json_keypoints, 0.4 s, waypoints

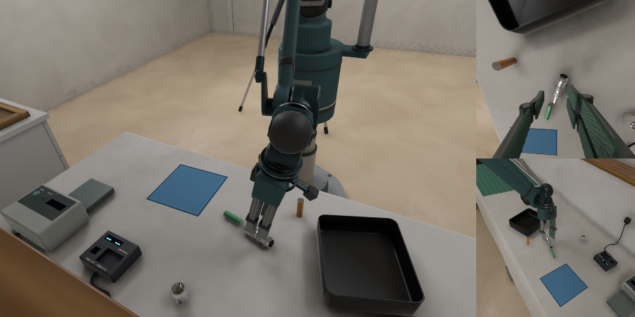R 906 194 74, -4 -23 -97, 100 5 -6, 54. Camera 1394 439 687, -68 -43 -60, -49 87 -6
{"arm": {"points": [911.3, 221.9, 191.1, 869.0, 192.5, 76.5, 943.0, 196.1, 72.3]}}

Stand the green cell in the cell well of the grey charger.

{"arm": {"points": [906.0, 176.9, 198.2, 872.9, 135.2, 84.4, 927.4, 184.7, 74.6]}}
